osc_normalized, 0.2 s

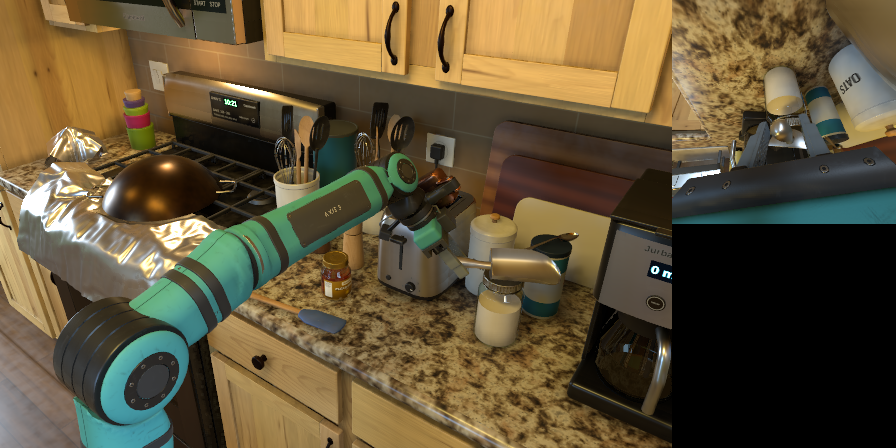R 759 -130 170, 32 -55 -77, 87 50 0, 42. Camera -76 -499 752, 68 55 -48, 62 -79 -2

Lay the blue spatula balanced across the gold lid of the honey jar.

[-0.014, 0.023, 0.073, 0.000, 0.000, 0.000, 0.24]
